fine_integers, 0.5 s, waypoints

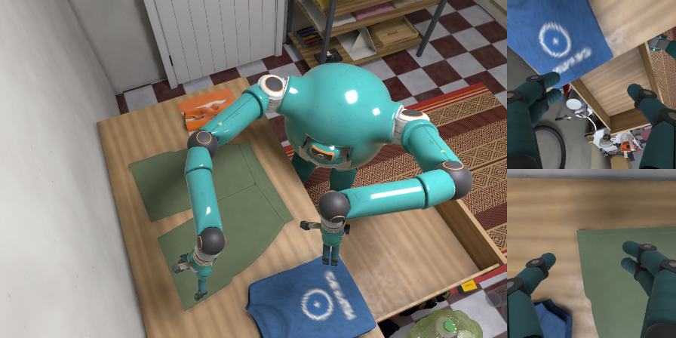R 715 -262 950, 32 -27 -91, -67 -74 -1, 83, tips 0 -54 146, 12 46 147, -12 46 147. L 506 103 1073, 0 14 -99, -99 -15 -2, 83, tips 0 54 146, 12 -46 147, -12 -46 147. Base. Camera 906 43 2103, -47 -20 -86, -35 94 -2
71460,-26212,95016,27358,-10632,6058,8270,0,-5422,14578,1151,4558,14671,-1152,4558,14671,50637,10329,107273,-23014,19748,1455,8334,0,5435,14603,1151,-4608,14691,-1152,-4608,14691,0,0,0

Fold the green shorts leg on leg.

72541,-26075,93379,27411,-10658,5952,6445,0,-4563,14579,1152,3830,14674,-1151,3830,14673,45238,4069,102075,-26239,17269,200,6576,0,4558,14505,1151,-3842,14632,-1152,-3842,14631,-7,-4,0
